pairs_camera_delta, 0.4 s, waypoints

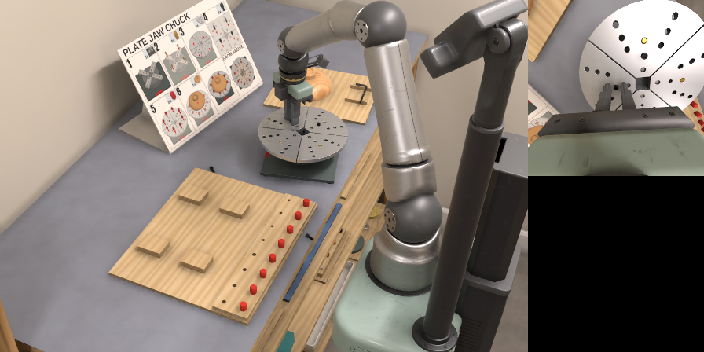R 72 -151 1890, 0 76 65, 55 54 -64, 17. Base. Camera 1205, 0 -76 -65

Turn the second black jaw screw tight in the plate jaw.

position x=+0 y=+0 z=+0 rotation rx=-0.4 ry=-37.1 rz=-31.3
